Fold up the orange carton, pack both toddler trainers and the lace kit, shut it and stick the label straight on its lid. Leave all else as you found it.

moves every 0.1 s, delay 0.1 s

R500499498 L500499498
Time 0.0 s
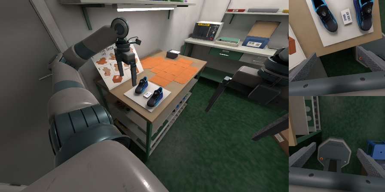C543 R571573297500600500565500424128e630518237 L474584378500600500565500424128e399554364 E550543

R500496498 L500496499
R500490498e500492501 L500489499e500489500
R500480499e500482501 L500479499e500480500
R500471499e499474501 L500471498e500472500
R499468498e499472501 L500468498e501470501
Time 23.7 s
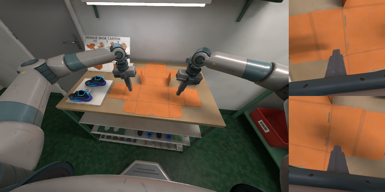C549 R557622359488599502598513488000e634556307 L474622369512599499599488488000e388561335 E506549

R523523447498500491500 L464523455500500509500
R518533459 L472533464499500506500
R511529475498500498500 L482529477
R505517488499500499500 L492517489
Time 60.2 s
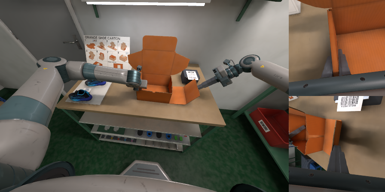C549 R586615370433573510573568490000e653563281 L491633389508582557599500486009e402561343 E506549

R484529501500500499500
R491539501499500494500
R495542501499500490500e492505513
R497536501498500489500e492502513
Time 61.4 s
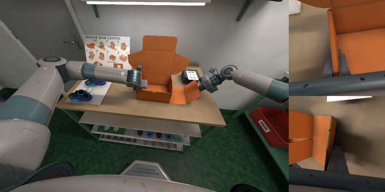C549 R579634371442581509580559489000e649567287 L491633388508582557599500486009e402561342 E506549

hold
R499500501
hold
hold
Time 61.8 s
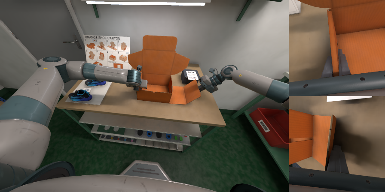C549 R579634371442581509580559489000e649567287 L491633388508582556599500486009e402561342 E506549

hold
R498497501
R497494502
R495487502500500501500
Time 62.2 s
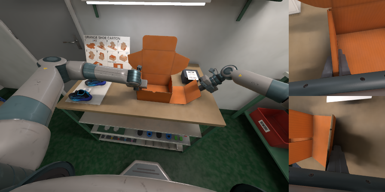C549 R579634371442581509580559489000e649567287 L491633388508582556599500486009e402561342 E506549

R494481502500500502500
R491474501501500503500
R488469501501500505500
R482465502501500506500
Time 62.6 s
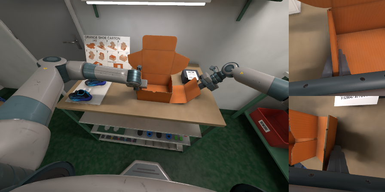C549 R578629371440580509579561489000e649566287 L491633388508582556599500486009e402561342 E506549

R476464503501499508500
R469464504501499509500
R465467505501500509500e494496510
R462474505e491494515
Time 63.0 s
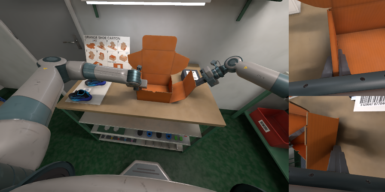C549 R571617372434574510574567490000e649564288 L491633389508582556599500486009e402561342 E506549

R461481505500500503536
R457487505
R452489507500500501540
R449495507500500500532
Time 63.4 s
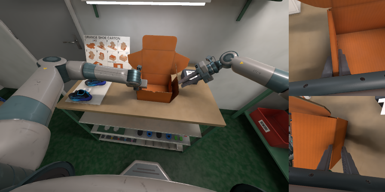C549 R558610374430571510570571490036e646562293 L491633389508582556599500486009e402561342 E506549

R450501507500500500524
R463512505500500497500e481500522
R479521503500500494504e485498517
R492525500499500487500
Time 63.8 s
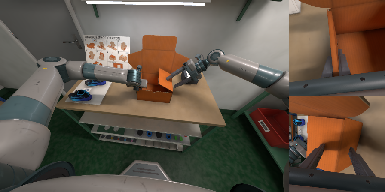C549 R542609376430571510571570490076e639562301 L491633388508582556599500487009e402561342 E506549

R499524500498500481490
R502520499497500476500
R504518500497500475490
R505516500501501474486
